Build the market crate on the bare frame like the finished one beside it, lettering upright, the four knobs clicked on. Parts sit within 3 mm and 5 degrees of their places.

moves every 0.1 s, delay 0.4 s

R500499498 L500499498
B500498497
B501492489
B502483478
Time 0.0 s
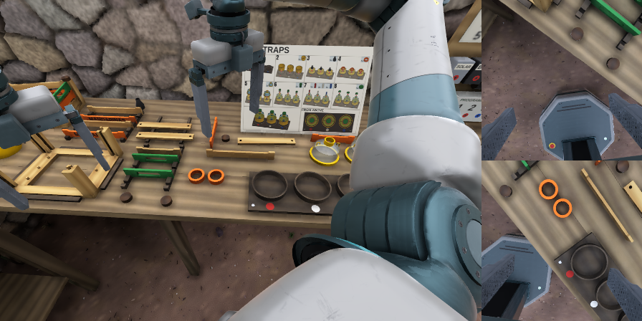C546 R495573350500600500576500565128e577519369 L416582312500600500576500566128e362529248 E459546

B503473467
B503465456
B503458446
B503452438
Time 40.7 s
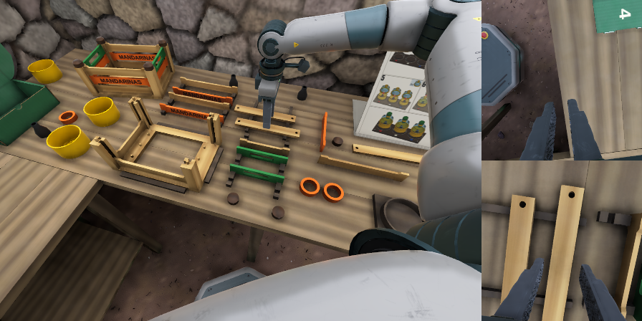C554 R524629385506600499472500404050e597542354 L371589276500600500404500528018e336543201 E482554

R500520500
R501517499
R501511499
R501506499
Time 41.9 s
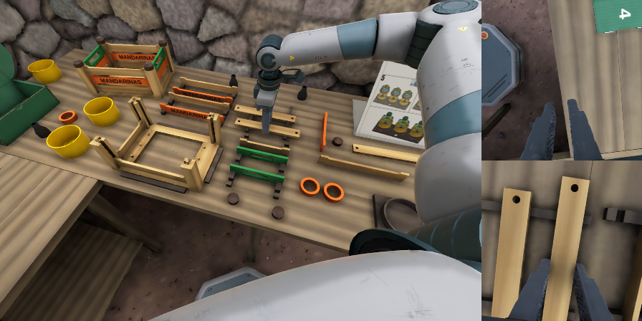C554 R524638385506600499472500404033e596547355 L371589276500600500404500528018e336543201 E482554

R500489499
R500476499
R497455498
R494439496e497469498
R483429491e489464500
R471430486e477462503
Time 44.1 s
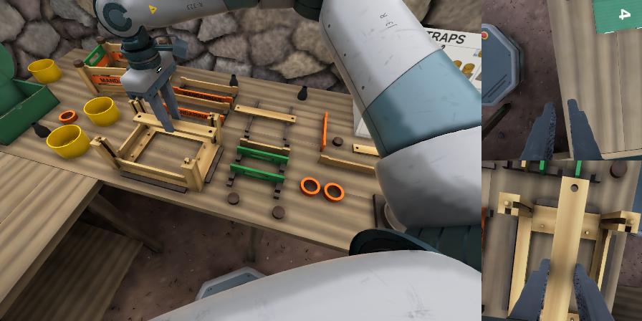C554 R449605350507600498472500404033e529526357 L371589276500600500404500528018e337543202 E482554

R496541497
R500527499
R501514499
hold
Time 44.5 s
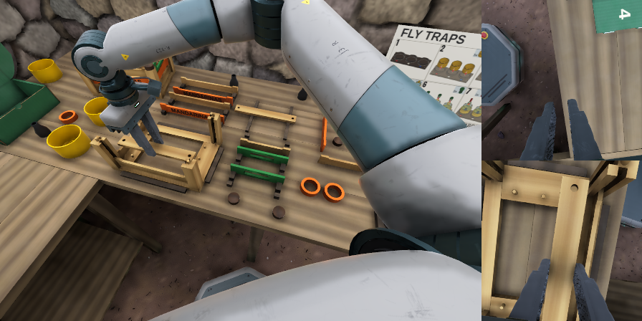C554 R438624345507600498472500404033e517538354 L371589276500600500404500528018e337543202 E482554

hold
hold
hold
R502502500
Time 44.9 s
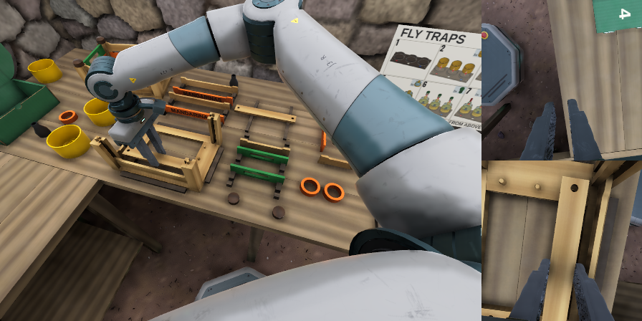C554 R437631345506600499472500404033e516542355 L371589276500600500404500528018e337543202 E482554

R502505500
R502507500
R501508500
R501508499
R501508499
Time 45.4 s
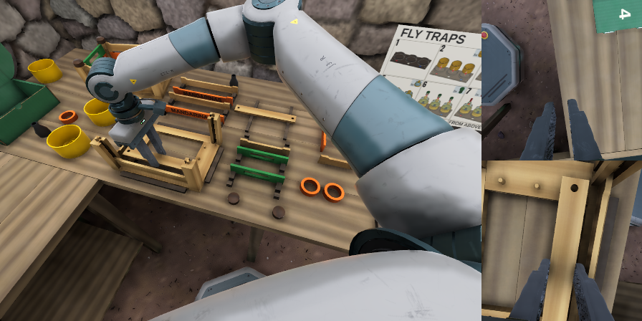C554 R437632345506600499472500404033e516543355 L371589276500600500404500528018e337543202 E482554

R501507499
R501505500
R501503500
hold
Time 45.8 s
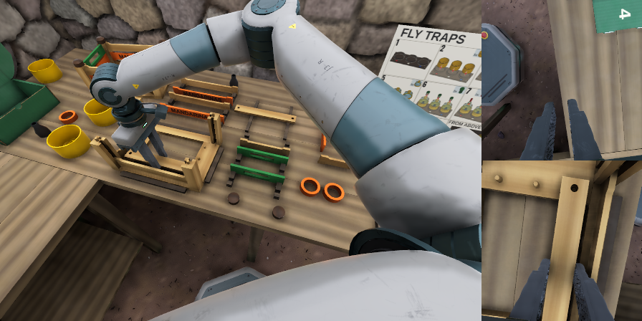C554 R437635345506600499472500404033e515545355 L371589276500600500404500528018e337543202 E482554

hold
hold
hold
R502500499499500500510
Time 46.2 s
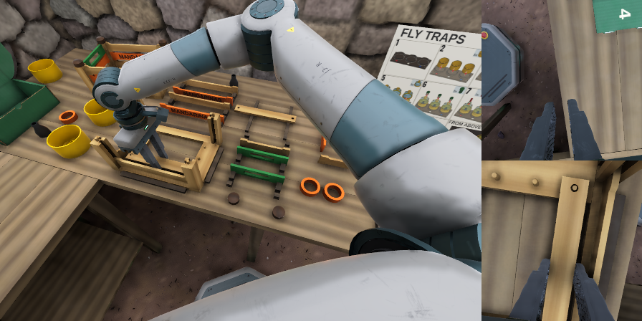C554 R437637345506600499472500404033e515546355 L371589276500600500404500528018e337543202 E482554

R502500499499500500505
hold
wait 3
R501499499
hold
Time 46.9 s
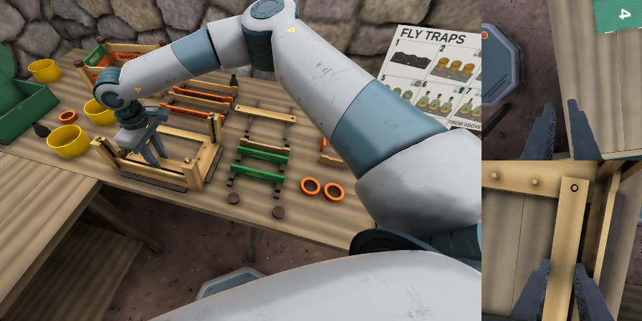C554 R437637345506600498472500404033e515546355 L371589276500600500404500528018e337543202 E482554

hold
hold
R501488499
R502475500
R504453502
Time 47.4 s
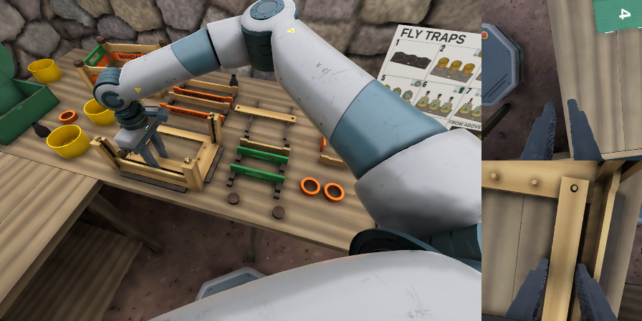C554 R437637345506600498472500404038e515546355 L371589276500600500404500528018e337543202 E482554

R509436505500500500512e512461500
R519428512e523456502
R532430520500500500500e534458504
R546444529e548469508
R557459537e556477509
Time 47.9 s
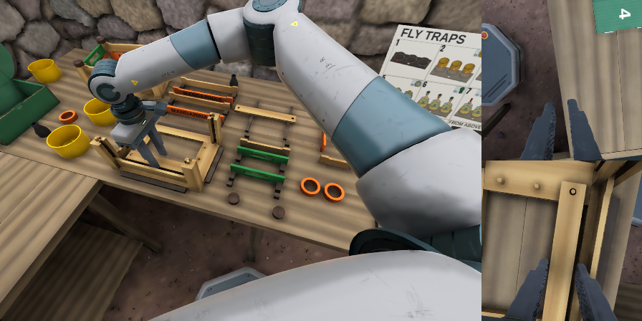C554 R438627345506600498472500404043e517538355 L371589276500600500404500528018e337543202 E482554

R565476543e562488510
R569488546e564497509
R571497546
R571500546
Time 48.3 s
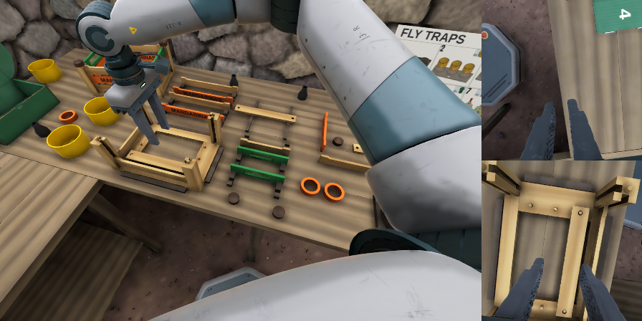C554 R449605353505600498472500404050e532526357 L371589276500600500404500528018e337543202 E482554

R571501546
R571501546
R571501546
R571503546e551507494
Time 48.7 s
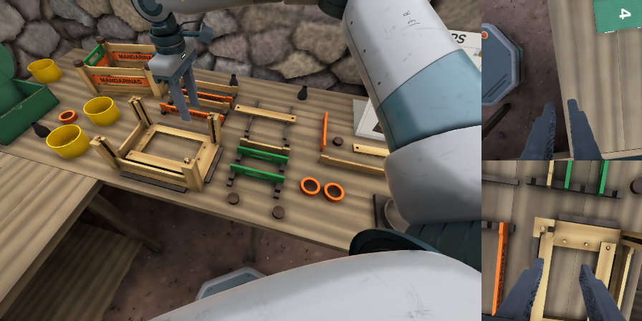C554 R471601368505600498473499404050e555525360 L371589276500600500404500528018e337543202 E482554

R570510546
R567519544
R560535539
R550548532
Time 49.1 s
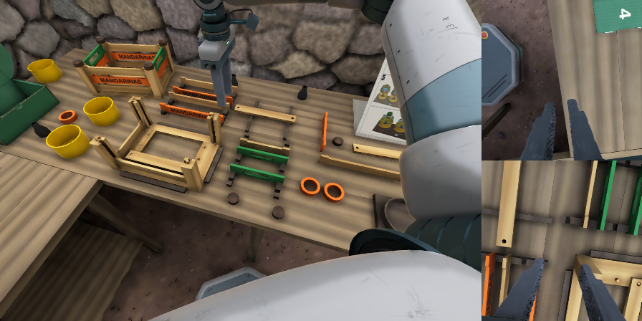C554 R494602384505600498472499404050e574528359 L371589276500600500404500528018e336543201 E482554

R535554522
R521552513
R509541505
R504528501e497512502
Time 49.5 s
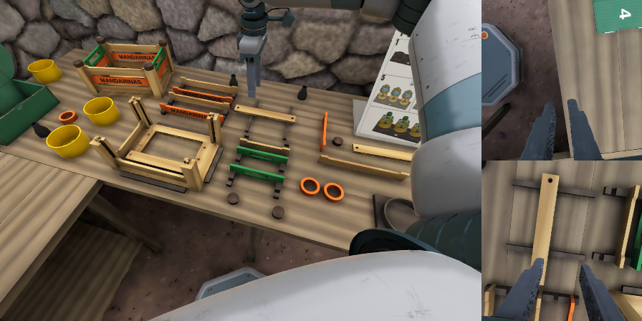C554 R516610399506600497472499404050e586535357 L371589276500600500404500528018e336543201 E482554

R502515499
R501505499
hold
hold
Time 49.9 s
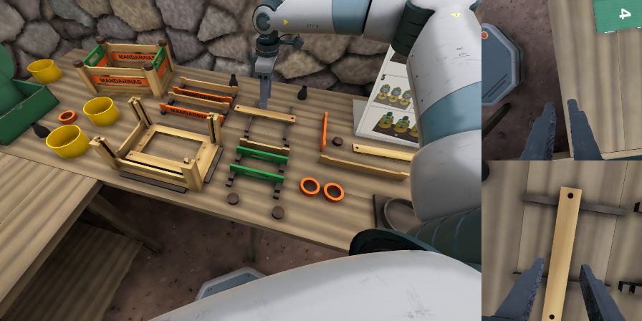C554 R523626403506600497472499404050e588543357 L371589276500600500404500528018e336543201 E482554

hold
R500506499
R500512499501501500500
R500518499
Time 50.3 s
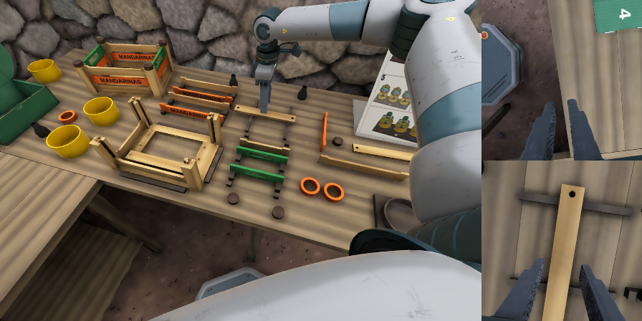C554 R523629403506600498472500404050e588543358 L371589276500600500404500528018e336543201 E482554

R500520499
R501517499
R501512500
R501505500
hold
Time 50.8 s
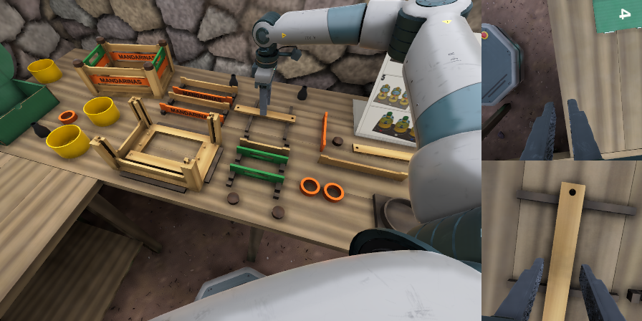C554 R523633403506600498472500404050e588546358 L371589276500600500404500528018e336543201 E482554

R501500499
R501500499500500501460
R501500499500500501460
R501499499500500500460
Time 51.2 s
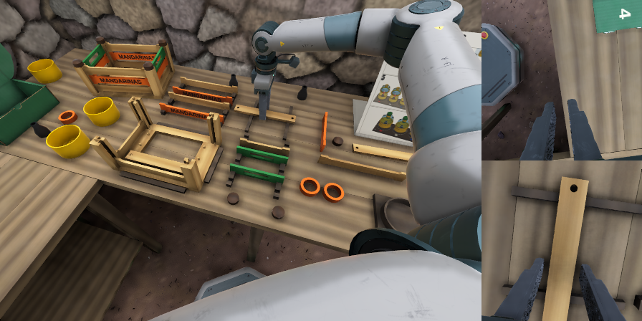C554 R523637403506600499472500404050e587548358 L371589276500600500404500528018e336543201 E482554

R501499499500500500490
R501499499500500500490
R501499499500500500490
hold
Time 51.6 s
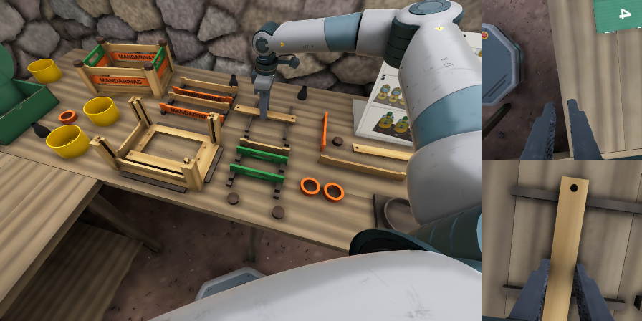C554 R523637403506600499472500404033e587548358 L371589276500600500404500528018e336543201 E482554

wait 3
R500490499
R499478499
R493458496
R485444492
R468442485
R453449478e469473505
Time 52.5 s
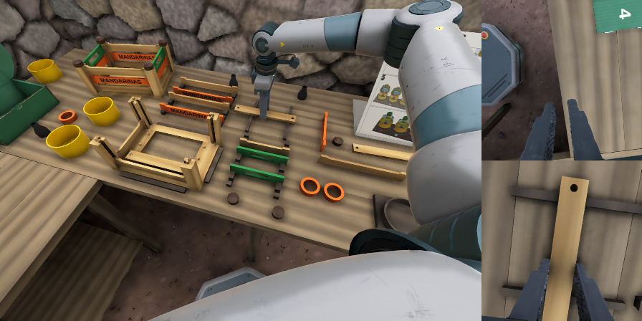C554 R523636403506600498472500404033e588546358 L371589276500600500404500528018e336543201 E482554

R440461473e457476507
R434469470e450480507
R431474469e446484506
R431475468e444486504
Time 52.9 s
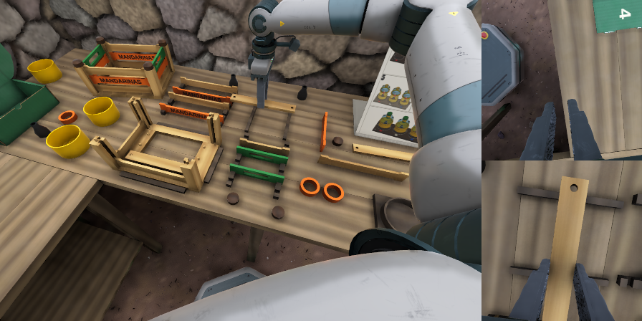C554 R516619400506600499472500404033e583538358 L371589276500600500404500528018e336543201 E482554

R431475468e440487502
R431475468e439487499
R431476468e437488496
R432476469e437487492
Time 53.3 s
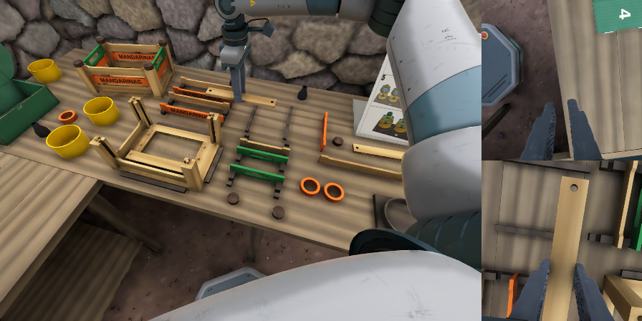C554 R494608391506600499472501404033e566531360 L371589276500600500404500528018e336543201 E482554

R431480468
R433488469
R444513474
R459539481
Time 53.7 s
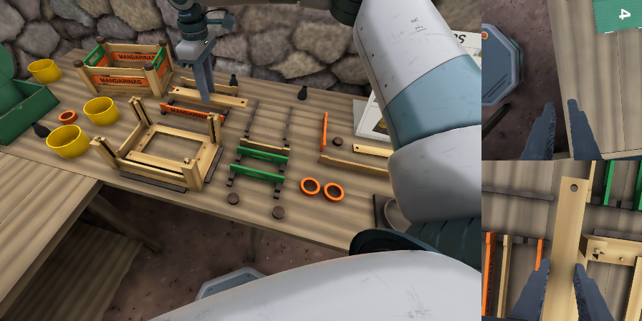C554 R470601380507600498472500404033e546526359 L371589276500600500404500528018e337543201 E482554

R478561489
R491569495
R499565498
R501555499
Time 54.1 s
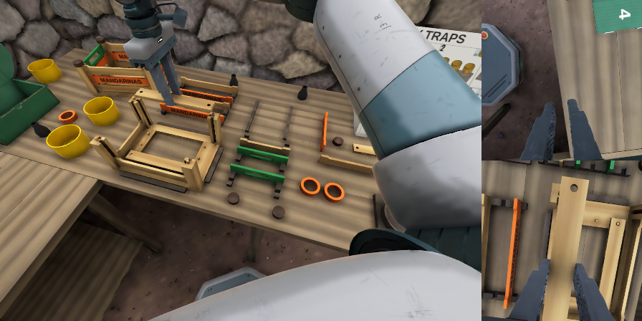C554 R450598371507600498472500404033e530525357 L371589276500600500404500528018e337543202 E482554

R501540499
R501526499
R501513500
R502505500
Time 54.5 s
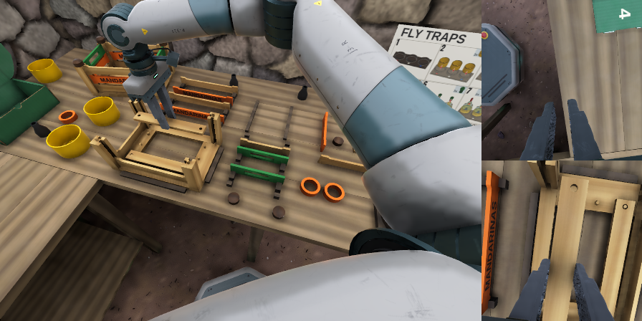C554 R444622369506600498472500404033e523541357 L371589276500600500404500528018e337543202 E482554

hold
hold
hold
hold
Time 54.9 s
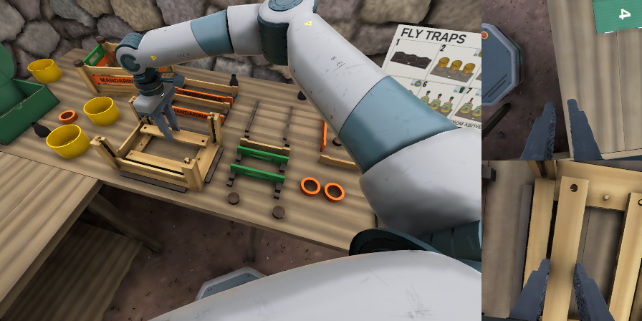C554 R444631369506600498472500404033e523545357 L371589276500600500404500528018e337543202 E482554

hold
R501501499
R501504499
R501507499
R501508499
R501508499
R501508499
